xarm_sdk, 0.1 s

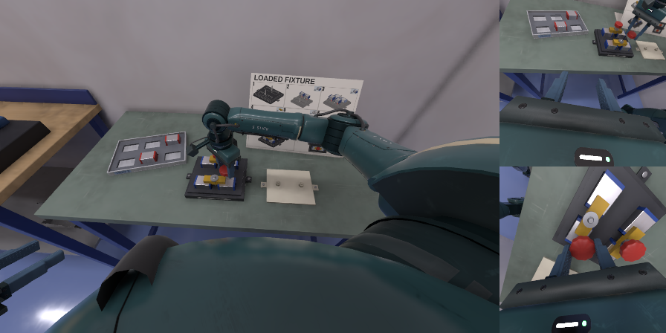R 475 -131 101, 0 0 -100, 96 29 -1, 43. L 359 278 201, 61 -56 -56, -67 -74 0, 54. Base. Head -26 50. Camera 99 -34 570, 58 -28 -76, -44 -90 0
right.set_servo_cartesian([475.3, -131.1, 101.3, -179.7, 0.1, 106.7])
right.set_gripper_position(329)
left.set_servo_cartesian([358.8, 277.9, 200.9, 179.7, -56.1, -42.1])
left.set_gripper_position(415)
base.move(0.0, 0.0, 0.0)
head.move(-26.2, 49.8)

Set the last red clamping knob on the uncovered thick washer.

right.set_servo_cartesian([482.5, -104.4, 106.7, -179.8, 0.0, 115.2])
right.set_gripper_position(233)
left.set_servo_cartesian([358.6, 277.8, 201.0, 179.7, -56.1, -42.2])
base.move(0.0, 0.2, 0.0)
head.move(-26.1, 49.8)
